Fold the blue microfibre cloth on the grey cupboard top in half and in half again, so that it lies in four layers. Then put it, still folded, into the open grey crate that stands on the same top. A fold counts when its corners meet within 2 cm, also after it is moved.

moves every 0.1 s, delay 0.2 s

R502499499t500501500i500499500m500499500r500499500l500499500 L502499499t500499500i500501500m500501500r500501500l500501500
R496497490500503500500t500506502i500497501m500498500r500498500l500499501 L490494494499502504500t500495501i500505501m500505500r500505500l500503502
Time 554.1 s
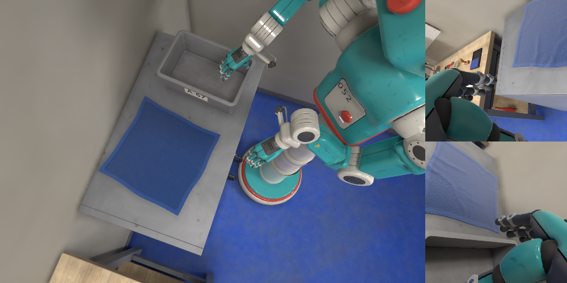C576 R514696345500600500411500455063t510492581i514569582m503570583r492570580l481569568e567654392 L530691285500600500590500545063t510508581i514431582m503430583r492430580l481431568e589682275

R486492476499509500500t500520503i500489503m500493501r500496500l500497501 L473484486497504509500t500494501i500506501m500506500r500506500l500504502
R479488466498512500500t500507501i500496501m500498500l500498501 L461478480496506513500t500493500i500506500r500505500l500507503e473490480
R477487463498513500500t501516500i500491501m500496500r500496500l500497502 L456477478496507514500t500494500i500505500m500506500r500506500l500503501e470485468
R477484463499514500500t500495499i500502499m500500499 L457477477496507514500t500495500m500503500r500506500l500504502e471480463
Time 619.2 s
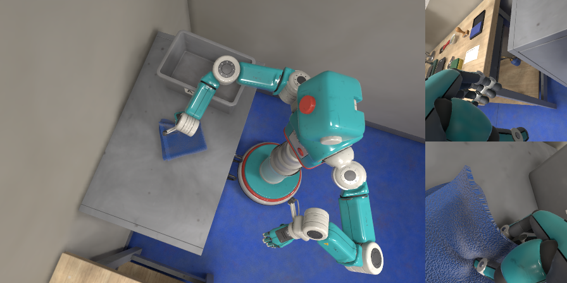C576 R467757324491597479473517595011t510517581i514532583m503544580r492540581l482540572e508705353 L543723233500600500590499544043t510496582i514442583m502443583r492442580l482441572e600713219

R502499502t508543465
R502493500l500498500
R502487499
R502484498i493473478r501496499
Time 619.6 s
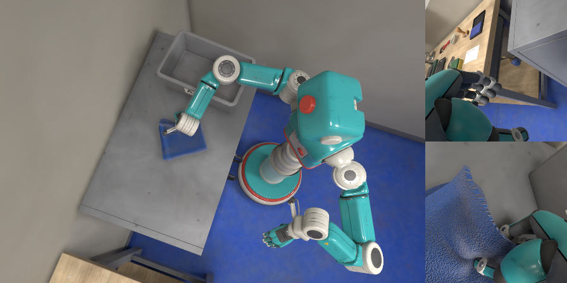C576 R467757324491597479473517595009t510517581i515532583m503540579r491536581l482535572e508705353 L542723234500600500590499544043t510496582i514442583m502443583r492442580l482441572e600713219

R502483498t506538475i494476483m500501500
R502482498t504532484i495480488m500504501
R502484498t503526490i496484491m500506502
R502491499t503526489m500504501r501495498l500499500
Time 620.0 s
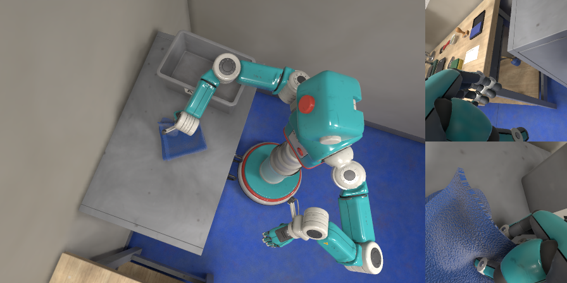C576 R467751323491597480473517595009t510517581i515532583m503540580r491536582l482534572e509703353 L542723234500600500590499544043t510496582i514442583m502443583r492442580l482441572e600713219

hold
hold
hold
hold
R502499501 L501499501
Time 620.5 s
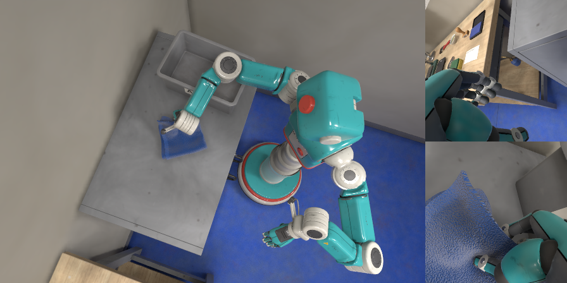C576 R467747322491597479473517595011t510518582i515534583m503545581r491536582l482533572e509701352 L542723234500600500590499544043t510496582i514442583m502443583r492442580l482441572e600713219

R502495501e499502499 L501495501e498497500
R501488501e499501499 L502489501e497491501
R501481501e499497499 L502482501e497487501
R502476501e500493498 L501476501500500501500e494483501
R502473501e500491498 L501472501e492482501
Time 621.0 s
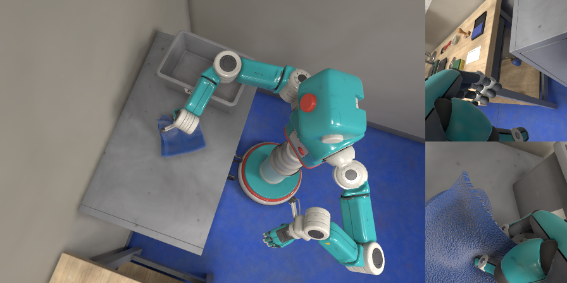C576 R467743322491597479473517595011t510518582i515534583m503545581r491536582l482533572e509701353 L543719234500600500590499544043t510496582i514442583m502443583r492442580l482441572e600711219

R501475501e500490497 L501475501e493482501
R501478501e500489496 L501479501e495482501
R501483501e500490496 L501483501e497485501
R502481500e500489496 L501481501e496484501
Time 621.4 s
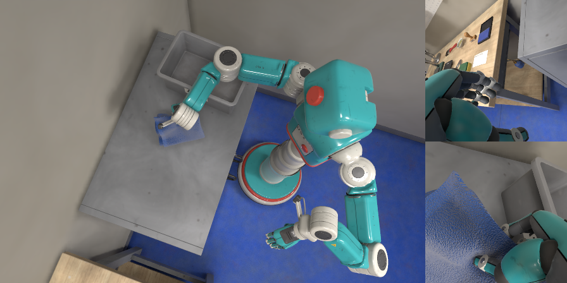C576 R468733322491597479473517595011t510518582i515534583m503545581r491536582l482533572e509697353 L542709234500600500590500544043t510496582i514442583m502443583r492442581l482441572e598703219

R502481500e500489496 L501481501e497484501
R502482501e500490496 L502482500e498485501
R501483501e501490496 L502483500e497485501
R501483501e501491495 L501483501e496485501
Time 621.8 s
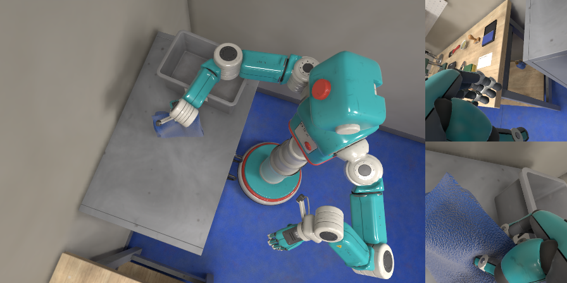C576 R468725322491597479473517595011t510518582i515534583m503545581r491536582l482533572e509692353 L542701234500600500590500544043t510496582i514442583m502443583r492442580l482441572e598696220

R501483501e501492494 L501483501e497484501
R502485501e501493494 L501485501e499484501
R502491501e501500494 L501491501e499490501
Re501504495
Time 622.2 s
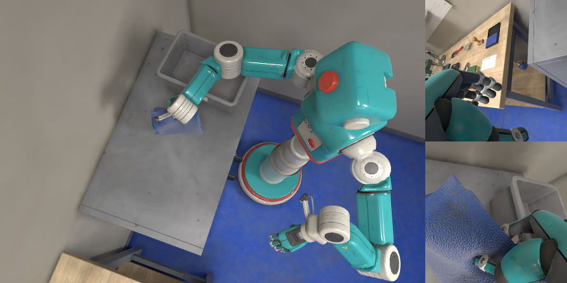C576 R467718322491597479473517595011t510518582i515534583m503545581r491536582l482533572e510688352 L542694234500600500590500544043t510496582i514442583m502442583r492442580l482441572e598689220

hold
hold
hold
R503491503499493500500
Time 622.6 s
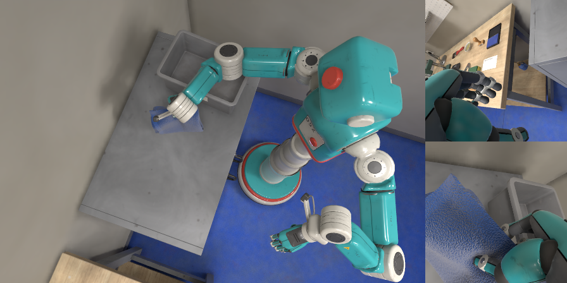C576 R468717322491597480473517595011t510518582i515534583m503545581r491536582l482533572e510689351 L542693234500600500590500544043t510496582i514442583m502443583r492442581l482441572e598686220

R504483505499486501500e501487513
R504479508498482501500e502484517
R505479510498482501500e504484519
R508478513498482500500
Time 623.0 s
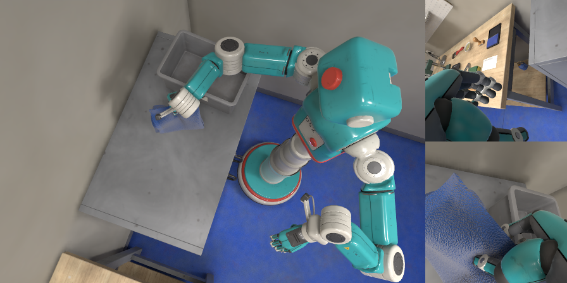C576 R468713323493597478461518590011t511518582i515534583m503545581r492536582l482533572e511687354 L542693234500600500590500544043t510496582i514442583m502442583r492442580l482441572e598686220

R510476516498482500500t502529486i495480489m500499500
R511475520498482501500t503533482i495478487m500497500
R513475523499482501500t504536478i494476485m500496499r500496499
R516476526499483501500t504538473i494473482m500495499
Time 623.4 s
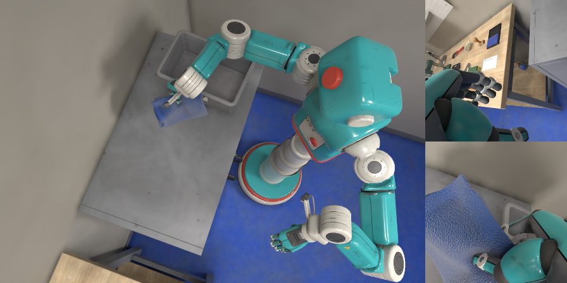C576 R471703329499596474438520576011t512518582i515534583m503545581r492535581l482533572e513681364 L542693234500600500590500544043t510496582i514442583m502442583r492442580l482441572e598686220

R519479529498483501500t505540467i493471479m500495498l500499500
R523486531498485500500t506542462i493469476m500495498
R525492533499487500500r501496499
R527496533499488500500
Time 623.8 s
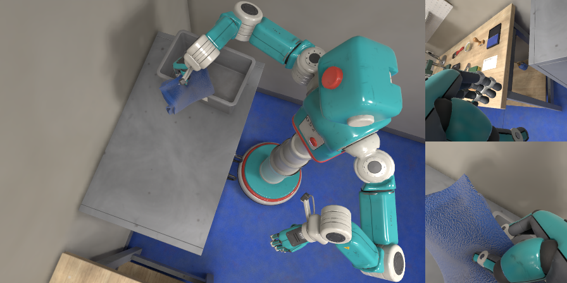C576 R478694340504596472421520558007t513520582i515535583m503540580r491534582l482532573e521678376 L542693234500600500590500544043t510496582i514442583m502442583r492442580l482441572e598686220

R527498533499489500500l500499500
R527500532499490500500t503538471i494472481m500499500
R527500531499491500500t501532481i495476486m500503501
R525500528499492500500t499525488i496481490m500505502
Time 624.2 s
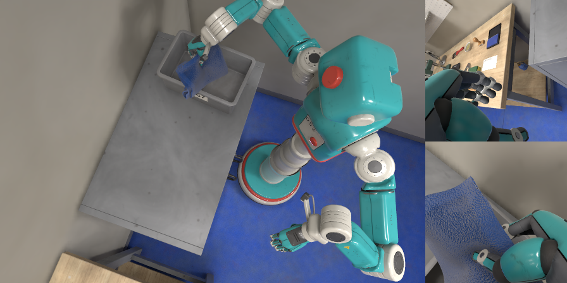C576 R489693354509596472412521543006t514520582i515535584m503539579r491533582l482532573e535677389 L542693234500600500590500544043t510496582i514442583m502442583r492442580l482441572e598686220

R520500524499493500500
R512500514
R505499505500498500500
L501500499
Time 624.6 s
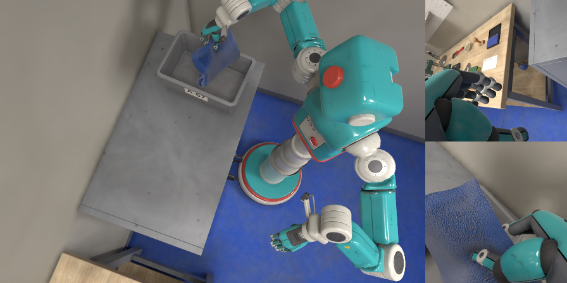C576 R498693366511595472408521533010t515520582i515535584m503544581r491532582l482531573e553676396 L542692234500600500590500544043t510496582i514442583m502442583r492442580l482441572e598686220

hold
hold
hold
hold
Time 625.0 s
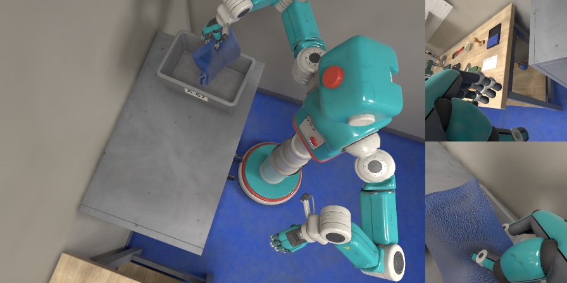C576 R498693366512595472408521532010t515520582i515535584m503544581r491532582l482531573e553676396 L542693234500600500590500544043t510496582i514442583m502442583r492442580l482441572e598686220

R502499499
hold
hold
hold
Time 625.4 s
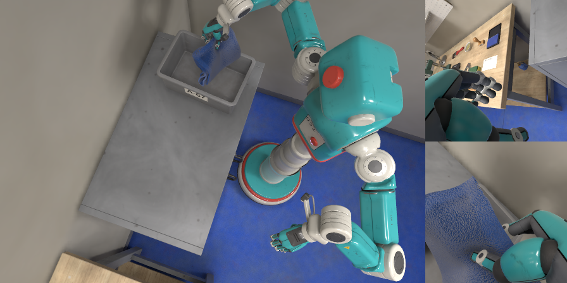C576 R498693366512595472408521533010t515520582i515535584m503544581r491532582l482531573e553676396 L542693234500600500590500544043t510496582i514442583m502443583r492442581l482441572e598686220

R501505500502493498500
R500512499504486495500
R500516499505483494500
R501518498506483494500
R504523498505486495500
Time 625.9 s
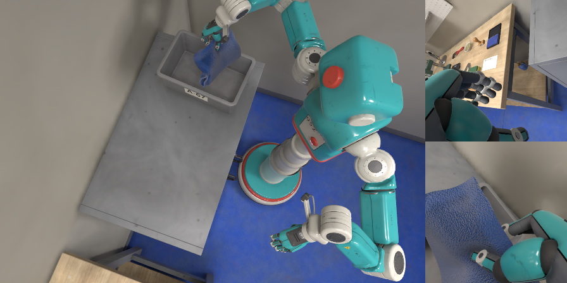C576 R498695366518595476406523524010t515520582i515535584m503544581r491532582l482531573e552676396 L542693234500600500590500544043t510496582i514442583m502443583r492442580l482441572e598686220

R507528497503489497500
R510530496502493498500
R511531496501496499500
R510531496501497499500t499531484i495478488m500498499e504502501
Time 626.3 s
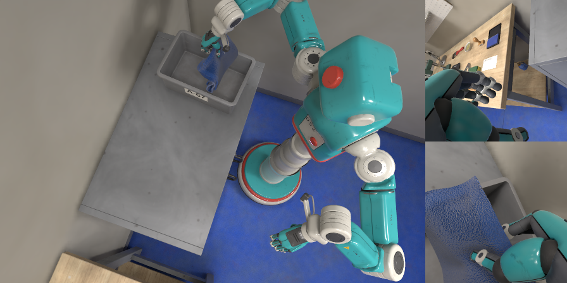C576 R499705365528595487404529506010t516519582i515535583m503544581r491532582l482531573e552676396 L542693234500600500590500544043t510496582i514442583m502443583r492442580l482441572e598686220

R509530496t500534479i495476485m500497498e501503500
R504530498500500499500t501537474i494474483m500496498e497504500
R499531501500501498500t499531482i495478487m500499500
R491529505500503497500t498528486i496480489m500502501
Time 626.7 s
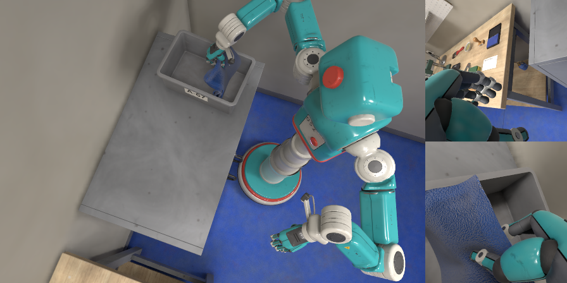C576 R503719363530595490405530502009t516520582i515535583m503542580r491532582l482531573e555677396 L542693234500600500590500544043t510496582i514442583m502443583r492442580l482441572e598687220

R485526508500504497500t499532482i495477487m500501501
R481523509500505497500t500536476i494475484m500499499
R480522510500506497500t502538472i494473482m500497499
R479521510500506497500t500533480i495477486m500499500
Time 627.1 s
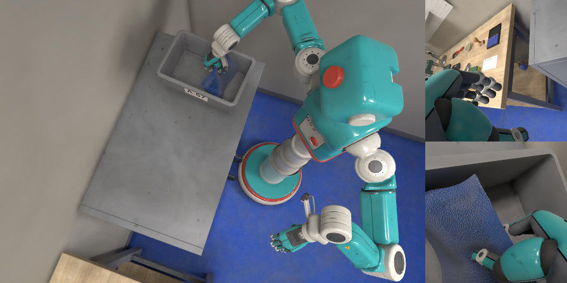C576 R499731365533594489406534506008t516520582i515535583m503542581r491532582l482531573e549678395 L542693234500600500590500544043t510496582i514442583m502443583r492442580l482441572e598686220

R479521511500505497500t498526487i496481490m500503501
R479520510500505498500
R479519510500505498500
R481517509499505498500
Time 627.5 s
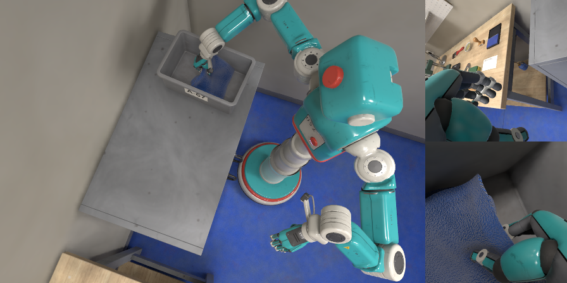C576 R490741369537592486409539513008t515520582i515534583m503541580r491532582l482531573e540681392 L542693234500600500590500544043t510496582i514442583m502443583r492442580l482441572e598686220

R485514508499504498500
R492507504500502499500
R498501501
R501499500
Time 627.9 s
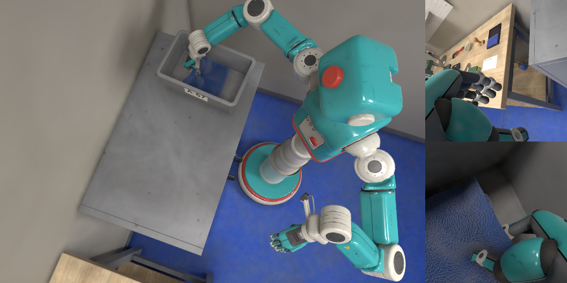C576 R482748373539590482411542519009t515519582i515534583m503543581r491532582l482531573e532685386 L542693234500600500590500544043t510496582i514442583m502443583r492442580l482441572e598686220

L502500500
hold
Rt498524489i497484492m500501500r500500499l499502500
Rt497510497i499499499m500507502r499510501l497510502
Rt495490500i500518501m500515502r498525500l497523501
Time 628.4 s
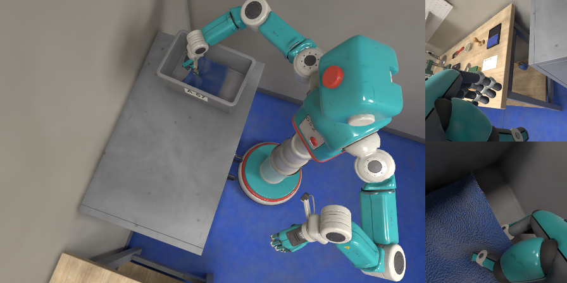C576 R481749373539591482411542520009t515519582i515534583m503543581r491532582l482531573e531685386 L542693234500600500590500544043t510496582i514442583m502442583r492442580l482441572e598686220

Rt495481500i500522500m500516502r499526499l500527499
Rt496478499i499524497r501518498l503521497
Rt498485499i499515497r502509498l503511497
Rt500495500i499506499
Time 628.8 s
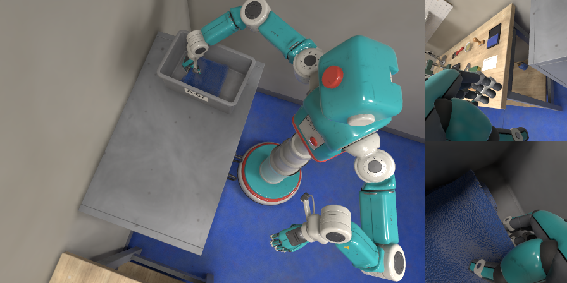C576 R481749373539590482411542519037t510509583i515552584m503558583r490556582l479555573e531685386 L542693234500600500590500544043t510496582i514442583m502443583r492442580l482441572e598686220

hold
R499498501501500503500m500502500r500502500l500502499
R494497504503501510500
R490492506504500515500t500499500i500501500m500502500r500502500l500502499
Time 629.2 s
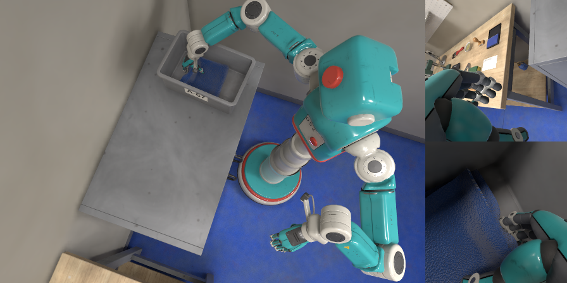C576 R481749373538591483411541520052t510499582i514562583m503561583r492561580l482562571e531685386 L542693234500600500590500544043t510496582i514442583m502443583r492442580l482441572e598686220

R490485505504500517500
R494475503503500515500t500497500i500502500m500502500r500502500l500503499
R500466500502501511500i500502500
R507461496501502504500t500497500i500503500m500503500r500503500l500503498
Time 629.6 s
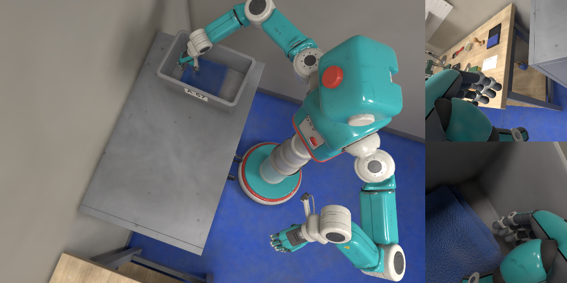C576 R476745376519597487405521521054t510499582i514563583m503563583r491563580l482562571e533684388 L542693234500600500590500544043t510496582i514442583m502443583r492442580l482441572e598686220

R514461491500503497500
R518463487500504492500t500498500i500502500m500503500r500503500l500502499
R521465486499506489500
R522466485498506487500t500498500i500502500m500502500r500502500l499504498
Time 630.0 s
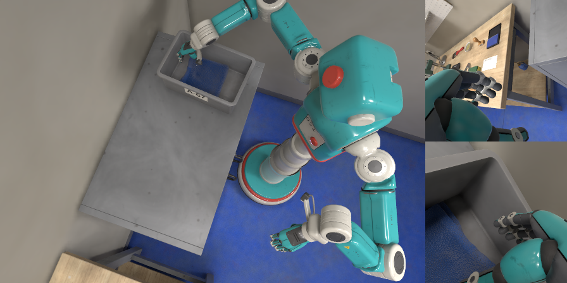C576 R479729373516598488405518525061t510495582i514566583m503566583r491566580l482564570e540680392 L542693234500600500590500544043t510496582i514442583m502443583r492442580l482441572e598686220

R522467485498506486500
R522468485499506486500t500498499i500502499m500502499r500502500
R523468485499506486500
R519473488499505489500
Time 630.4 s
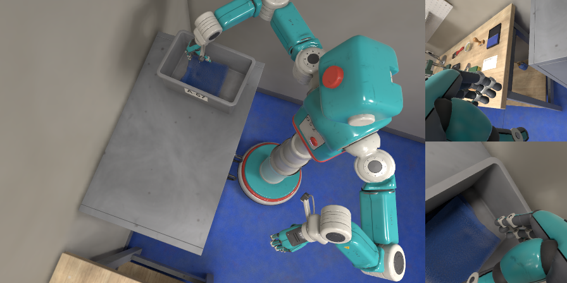C576 R488715367532593484412536533063t510493582i514568583m503568583r491568581l482568568e541679392 L542693234500600500590500544043t510496582i514442583m502442583r492442580l482441572e598686220

R511485494499502494500m500501500
hold
hold
hold
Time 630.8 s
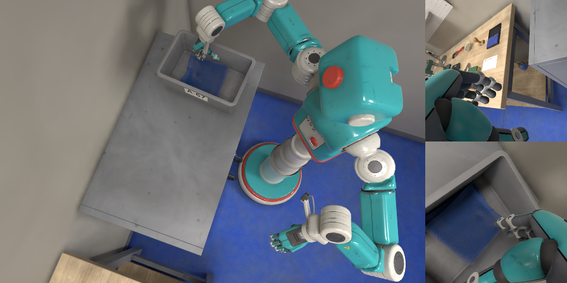C576 R494706363543588481420547537063t510492581i514567583m503570582r491570580l482568568e539678391 L542693234500600500590500544043t510496582i514442583m502443583r492442580l482441572e598686220

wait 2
R501500499
R501500499500501500500
R501500499
hold
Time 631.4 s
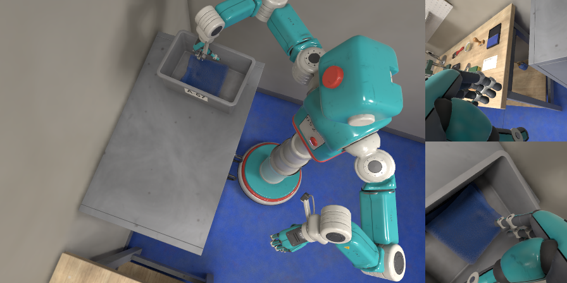C576 R494706363543588481420547536063t510492581i514568583m503570583r491570580l482568568e539678391 L542693234500600500590500544043t510496582i514442583m502443583r492442580l482441572e598686220

hold
R497502504501507500500
R492504508502515501500
R490505509502519501500
R490505509502519501500
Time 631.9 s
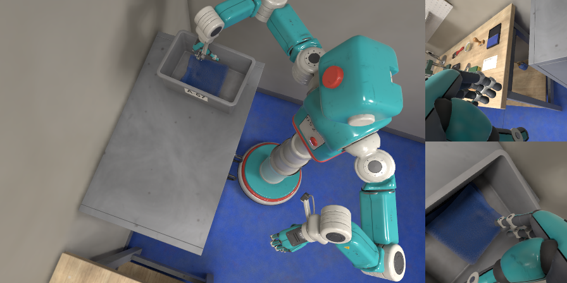C576 R493707363542588479421547540063t510492581i514568582m503570583r491570580l482568568e538678391 L542693234500600500590500544043t510496582i514442583m502443583r492442581l482441572e598686220

R490505509502519501500
R491505509502519501500
R491505509502519500500
R491504509502519500500
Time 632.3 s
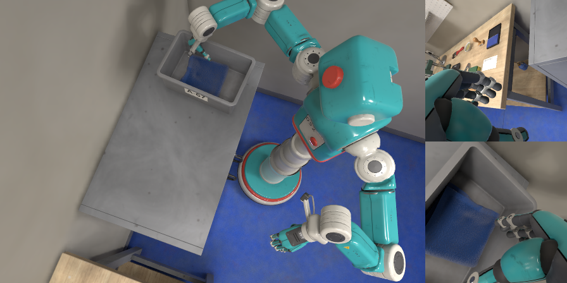C576 R488709367534589471435545562063t510492581i514568582m503570583r491570580l482568568e536679389 L542693234500600500590500544043t510496582i514442583m502443583r492442580l482441572e598686220

R491504508503518501500
R491505508503518501500
R491505509502519501500
R490505509502519501500
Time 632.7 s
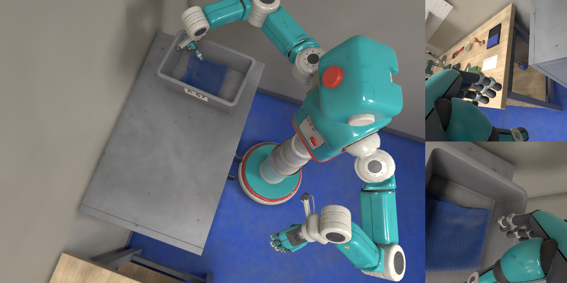C576 R483711371525591466454542578063t510492581i514569582m503570583r491570580l482568568e533679388 L542693234500600500590500544043t510496582i514442583m502443583r492442580l482441572e598686220

R490505508502519501500
R491504508502519501500
R491504508502518501500
R491505508503518501500
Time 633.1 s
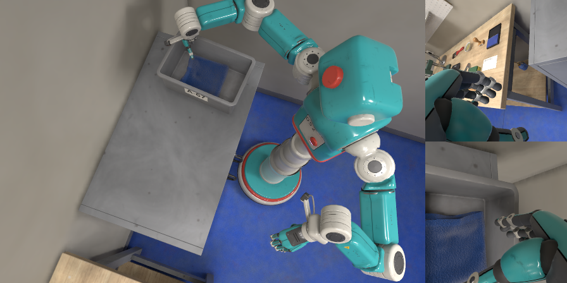C576 R478714374514592463478539589063t510492581i514569582m503570583r491570580l482568568e529680385 L542693234500600500590500544043t510496582i514442583m502442583r492442580l482441572e598686220

R491505508503519500500e487500488
R491505508502519500500e487499487
R491504508502519501500
R491504508502519501500
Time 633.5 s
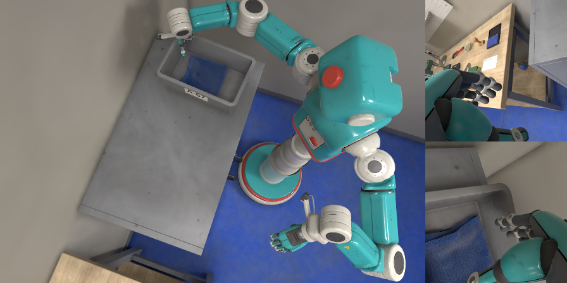C576 R473716378503593464503536593063t510492581i514569582m503570583r491570580l482568568e525681381 L542693234500600500590500544043t510496582i514442583m502443583r492442580l482441572e598686220

R490504508502519501500
R491504507502517501500
R496503504502510501500
R501501501501504500500
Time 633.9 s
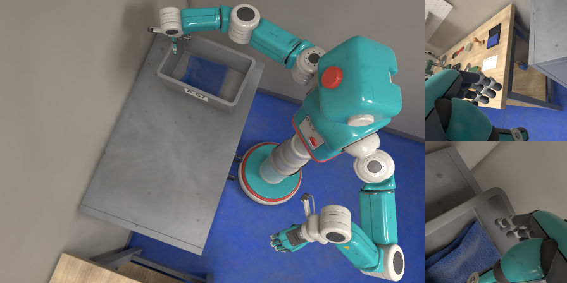C576 R468718382493594467528534590063t510492581i514569582m503570583r491570580l482568568e519681374 L542693234500600500590500544043t510496582i514442583m502443583r492442580l482441572e598686220

hold
hold
hold
hold
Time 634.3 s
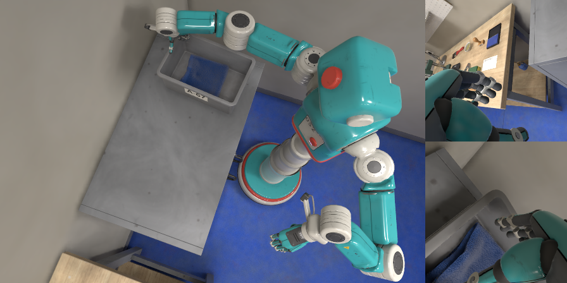C576 R467719383490595469537532587063t510492581i514569582m503570583r491570580l482568568e517681370 L542693234500600500590500544043t510496582i514442583m502442583r492442580l482441572e598686220

R503499499
hold
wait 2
R503499500502486505500
R503499499503471510500
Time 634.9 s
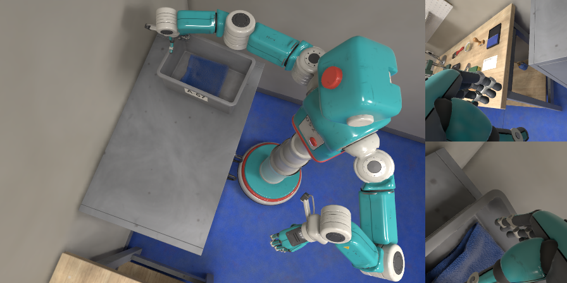C576 R467719383490595469536532587063t510492581i514569582m503570583r491570580l482568568e517681371 L542693234500600500590500544043t510496582i514442583m502443583r492442580l482441572e598686220

R503499499504465511500
R503499500504465511500
R502499499504465512500
R501499499504465512500
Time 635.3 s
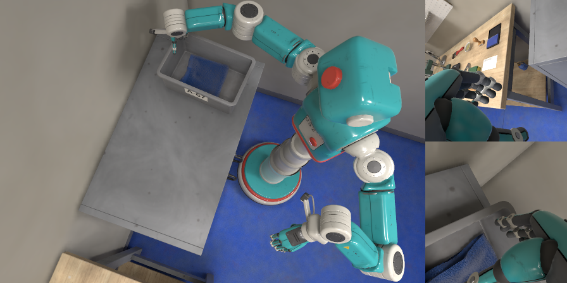C576 R467719383489595469503531595063t510492581i514569582m503570583r491570580l482568568e524682380 L542693234500600500590500544043t510496582i514442583m502443583r492442581l482441572e598686220

R501499499504465511500
R502499499504465511500
R502499500504465511500
R503499498503467510500i500501500m500499500
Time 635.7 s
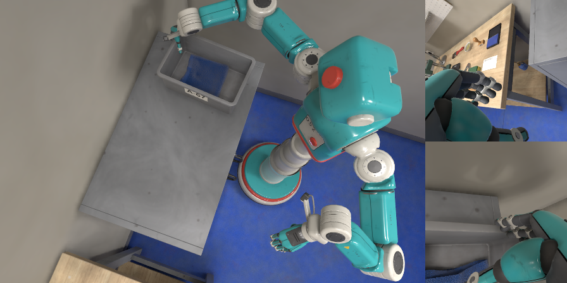C576 R467719383490595470445520581063t510492581i514569582m503570583r491570580l482568568e535681389 L542693234500600500590500544043t510496582i514442583m502442583r492442580l482441572e598686220

R507499489500474503500
R513499480498481494500t500503501r500499500l500499500
R516499474498485490500t500501501i500499500m500499500
R517500473498486489500t500502501r500498500
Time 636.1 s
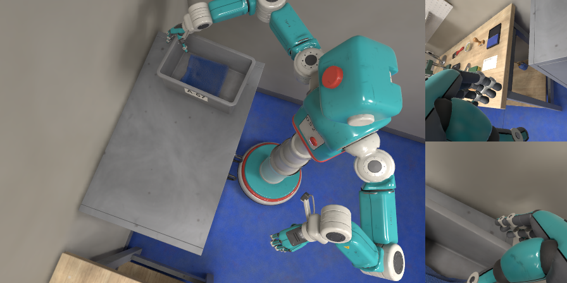C576 R468719381493595469416512554063t510492581i514569582m503569583r491570580l482568568e540679392 L542693234500600500590500544043t510496582i514442583m502443583r492442580l482441572e598686220

R518501474497486489500t500508502i500496501m500497500
R517503475497486489500t500501500i500498500m500499500r500498500l500501500
R515514477498488490500t500506501i500495501m500498500
R513525481498490492500t500497499i500501500
